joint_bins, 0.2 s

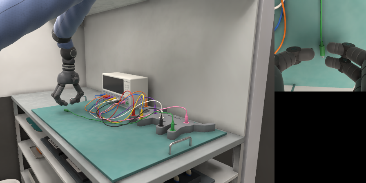R joints 129 24 -122 120 -55 23 15, 637 -30 944, -1 9 -100, -98 19 2, 20, tips 0 -22 159, 15 21 160, -15 20 160. Torso joints 553. Base. Camera -10 -1005 1230, 76 62 -19, 63 -78 0

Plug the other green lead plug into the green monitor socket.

127 126 127 130 129 123 112 33 128 128 128 128 128 128 128 128 128 128 128 128 128
